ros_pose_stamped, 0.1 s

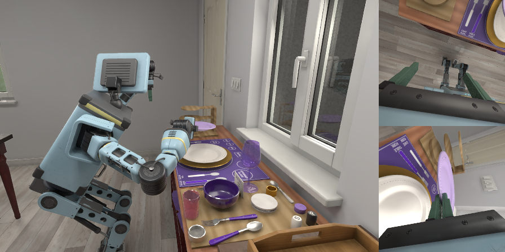R 577 -74 168, 49 81 -33, 18 28 94, 5. L 355 246 305, 0 0 -100, 0 -100 0, 110. Base. Camera 300 -1171 524, 21 93 -29, 97 -22 -1
right_pose: {position: {x: 0.5767, y: -0.0744, z: 0.1680}, orientation: {x: 0.224, y: 0.786, z: 0.556, w: 0.151}}
right_gripper: {position: 0.0045}
left_pose: {position: {x: 0.3548, y: 0.2459, z: 0.3052}, orientation: {x: 1.000, y: 0.001, z: 0.000, w: 0.002}}
left_gripper: {position: 0.1100}
base: {forward: 0.0000, left: 0.0000, turn_left: 0.000}

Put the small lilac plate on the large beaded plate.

right_pose: {position: {x: 0.5697, y: -0.1181, z: 0.1367}, orientation: {x: 0.262, y: 0.778, z: 0.543, w: 0.178}}
right_gripper: {position: 0.0000}
left_pose: {position: {x: 0.3547, y: 0.2459, z: 0.3053}, orientation: {x: 1.000, y: 0.001, z: 0.000, w: 0.001}}
base: {forward: 0.0001, left: -0.0001, turn_left: 0.000}
